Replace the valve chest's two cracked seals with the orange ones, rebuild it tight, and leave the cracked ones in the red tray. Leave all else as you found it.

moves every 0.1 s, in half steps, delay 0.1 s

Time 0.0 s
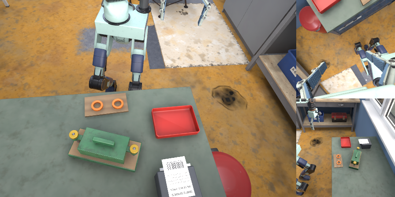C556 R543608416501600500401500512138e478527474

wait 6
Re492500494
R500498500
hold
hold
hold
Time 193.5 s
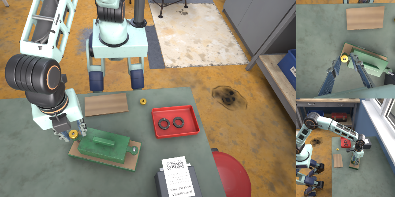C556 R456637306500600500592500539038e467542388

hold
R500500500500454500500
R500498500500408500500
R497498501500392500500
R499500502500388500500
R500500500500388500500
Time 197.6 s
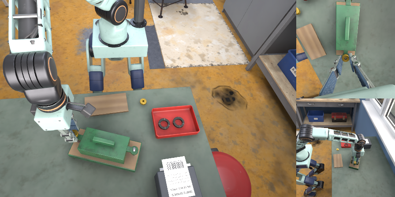C556 R456637306500600500501500400025e441547390

R502502501500612500500
R502502501501610498500
R502502501501610498500
R504502502500612500500
R504502502500612500500
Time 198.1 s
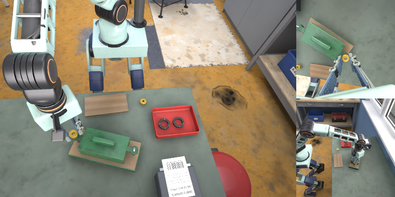C556 R456637306500600500415500448025e448545390

R504504502500610500500
R504504502500610500500e518494500
R504504502500612500500
R504504502500612500500
R504504502500610500500
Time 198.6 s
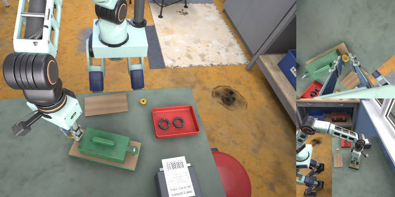C556 R456637306500600500413500549025e454543390

R505504503500610500500
R505504503500610500500
R505504503500610500500
R505504503500610500500
R505504503500610500500e515500501
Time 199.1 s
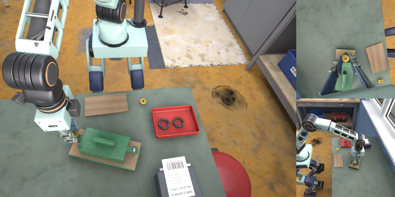C556 R455637306500600500499500600025e461542389

R505506503500612500500
R505506503500612500500
R505506503500602500500
R505506503500570500500
R505506503500534500513
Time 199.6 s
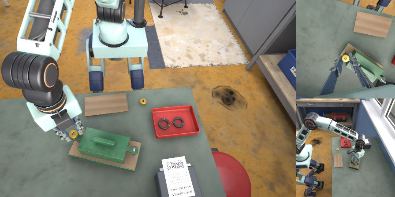C556 R455636306500600500585500553025e466542389

R505506503500512500500
hold
hold
hold
hold
R500500500500454500500
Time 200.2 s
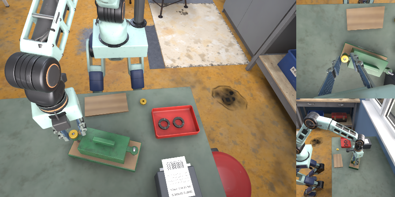C556 R456637306500600500592500539038e467542389

R500500500500408500500
R498498499500390500500
R498498499500388500500e472500502
R498500499500388500500
R500500500500388500500
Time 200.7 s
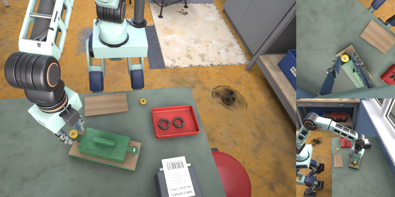C556 R456637306500600500540500591038e463542390

R502500501500388500500
R500500500500388500500
R497500501500390500500
R498500499502390501500
R500500500502388501500e471508499
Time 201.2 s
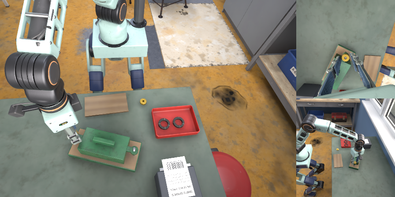C556 R456637306500600499441500581038e457542390

R500500500500388500500
R498500499501390498500
R500500500501390498500
R500500500500390500500
R500498500500388500500
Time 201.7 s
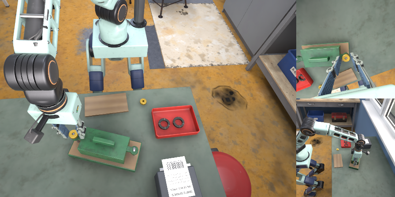C556 R456637306500600500401500490038e450544390

R500500500500388500500
R498500499500390500500e469510500
R500500500500390500500
R498500499500390500500
R500500500500388500500
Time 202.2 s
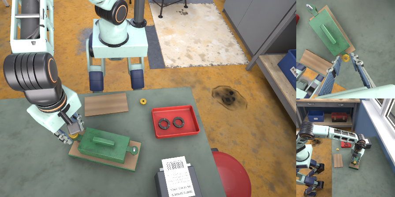C556 R456637306500600500459500409038e443546390

R500498500500390500500
R500500500500390500500e467518499
R498500499500388500500
R498500499500388500500
R500500500498394499500
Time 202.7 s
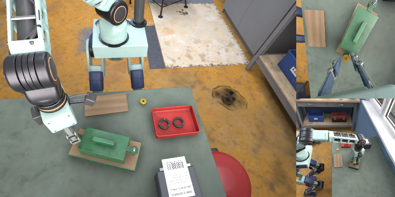C556 R456637306500600501558501419038e435551390

R500500500498428499500
R500500500500466500462
R500502500500488500500
hold
hold
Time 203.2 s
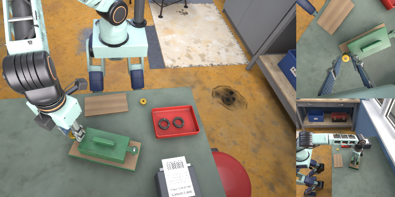C556 R456637306500600500593500463038e431553389

hold
hold
hold
hold
hold
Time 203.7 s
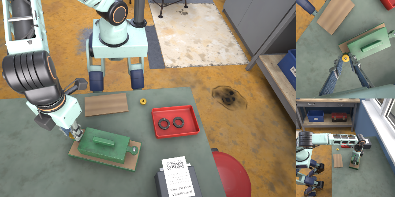C556 R456637306500600500593500463025e431553390

R500500500502546501500
R500500500502592501500e522486500
R502500501500610500500
R502500501500610500500
R502500501502610501500
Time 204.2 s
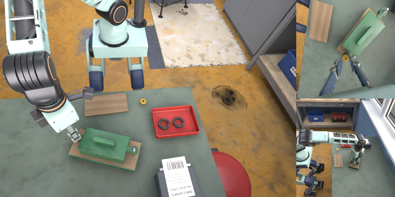C556 R456637306500600500559500420025e435550390

R502500501500612500500
R502500501500610500500
R502502501501610498500e523492498
R502502501501610498500
R502502501501612498500
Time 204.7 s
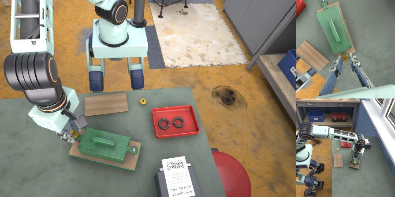C556 R456637306500600500461499408025e443546391

R504502502501612498500
R504502502501612498500
R504502502501610498500
R504502502501612498500e519496498
R504502502501612498500
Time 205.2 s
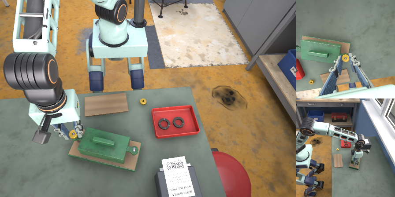C556 R456637306500600499401500488025e451544391

R504504502501610498500
R504504502501612498500
R504504502501612498500
R504504502500610500500
R504504502500610500500e516498499
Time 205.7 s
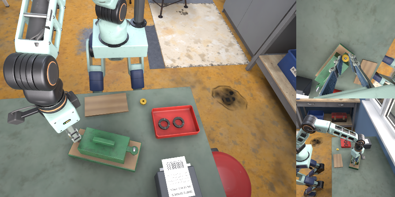C556 R456637306500600500440500580025e457543390

R504504502500612500500
R505504503500612500500
R505504503500610500500
R505504503500612500500
R505504503500612500500
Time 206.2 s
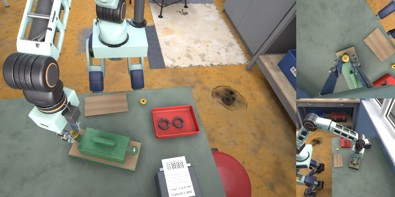C556 R456637306500600500539500592025e463542389

R505504503500604500500
R505504503500570500500
R505504503500532500513
R505504503500512500500
hold
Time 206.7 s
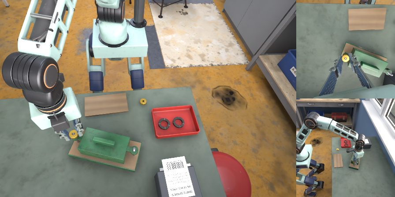C556 R456637306500600500591500541028e467542389

hold
hold
hold
R500500500500454500500e484500501
R500500500500408500500
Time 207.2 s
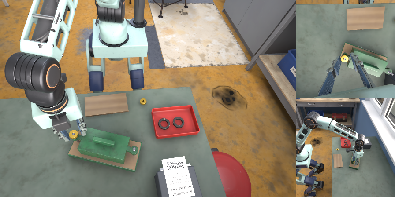C556 R456637306500600500590500543038e467542389

R497500501500390500500
R500500500500388500500
R500500500500388500500
R498500499500390500500
R500500500501388498500
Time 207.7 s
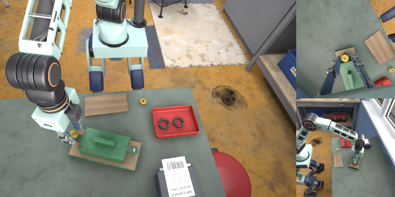C556 R456637306500600500510500600038e462542390

R500500500501390498500e473504500
R500500500500388500500
R498500499500390500500
R500500500500388500500
R500500500500390500500
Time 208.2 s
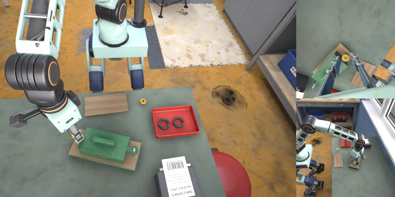C556 R456637306500600500419500558038e456543390

R500498500500390500500e472506502
R500500500500390500500
R498500499500390500500
R500500500500388500500
R500500500500388500500
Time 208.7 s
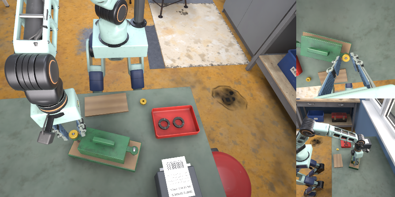C556 R456637306500600500409500459038e449544390

R500500500500388500500e470512498
R500500500500388500500
R498500499500390500500
R500500500500390500500
R498500499500390500500
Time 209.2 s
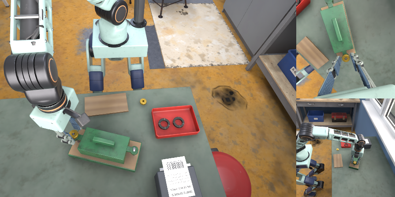C556 R456637306500600500490500401038e442547390

R498500499500390500500e467518499
R500500500500390500500
R500500500500390500500
R500498500499394502500
R500500500500428500500
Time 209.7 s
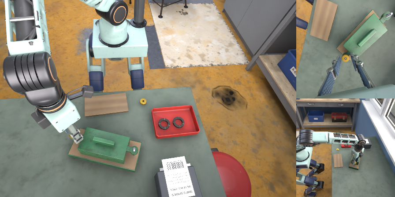C556 R456637306500600500580500440038e434551389

R500500500500466500462
R498500499500488500500
R500500500
hold
hold
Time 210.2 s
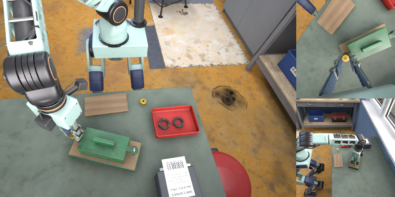C556 R456637306500600500593500463025e432553389

hold
hold
R500500500500546500500e505494503
R500502500500594500500
R502502501500610500500
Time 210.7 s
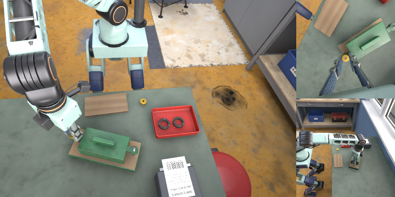C556 R456637306500600500582500442025e432553389

R502502501500612500500
R502502501500612500500
R502502501500610500500
R502502501500610500500e523488503
R502502501500610500500
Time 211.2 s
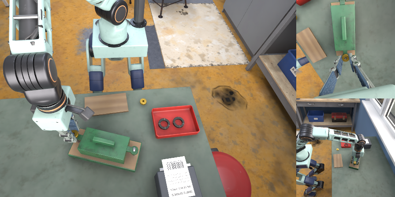C556 R456637306500600500490500400025e441548390

R502502501500610500500
R502504501500612500500
R504504502500610500500
R504504502500610500500
R504504502500610500500
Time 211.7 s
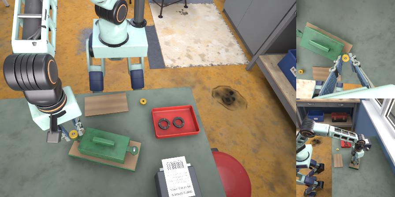C556 R456637306500600500409500458025e448545390

R504504502500612500500e520496501
R504504502500612500500
R504504502500612500500
R504504502500610500500
R504504502500612500500
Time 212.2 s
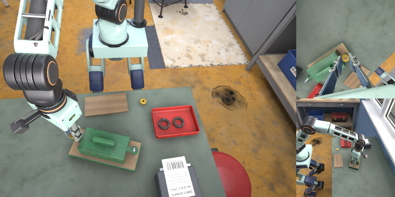C556 R456637306500600500418500557025e454543390

R504506502500612500500
R504506502500610500500
R504506502500612500500e516496499
R505506503500610500500
R505506503500610500500
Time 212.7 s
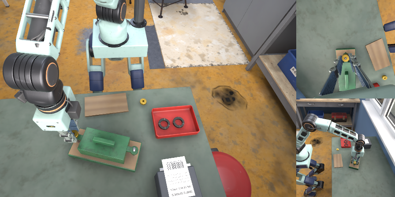C556 R456637306500600500509500600025e460542389

R505506503500610500500
R505506503500610500500
R505506503500604500500
R505506503500570500500
R505506503500534500513
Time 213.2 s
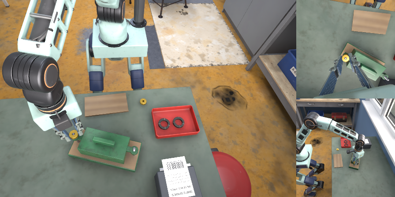C556 R455637306500600500588500547025e466542389

R505506503502512501500
hold
R500502500500500500500
hold
R500500500
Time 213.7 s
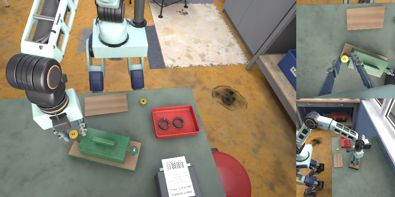C556 R456638306500600500592500539038e467542389

hold
R500500500500492500500
R500500500500458500500
R498500499500420500500e479500502
R498500499500400500500
R498500499500396500500
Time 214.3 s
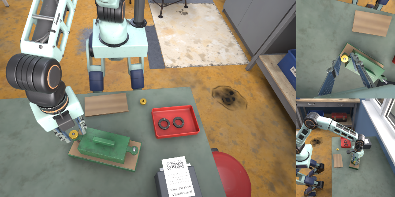C556 R456638306500600500576500565038e465542389

R502500501500396500500
R500500500501398498500
R500498500501398498500
R498500499500398500500
R500500500500398500500
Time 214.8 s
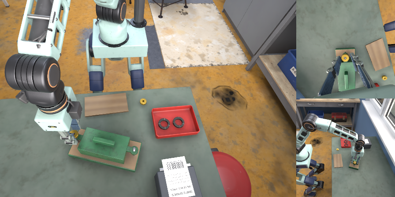C556 R456638306500600500489500599038e460542389

R500500500500398500500e474504502
R500500500500398500500
R499500502500398500500
R500500500500396500500
R500500500500398500500
